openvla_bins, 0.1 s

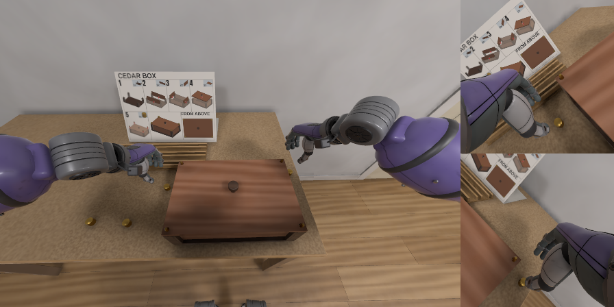R 209 -2 495, 0 66 75, -30 -71 63, 44, tips 15 17 124, 21 76 125, 4 76 125, -12 76 121. L -237 56 484, 0 66 75, -9 75 -66, 44, tips 15 -17 124, 21 -76 125, 4 -76 125, -13 -77 122. Base. Head 0 49. Camera 522, 0 -66 -75

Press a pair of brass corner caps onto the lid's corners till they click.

133 130 136 128 134 136 117 128 128 128 128 128 128 128 128 128 128 128 128 129 132 134 128 128 127 116 128 128 128 128 128 128 128 128 128 128 128 128 128 128 128 128 128
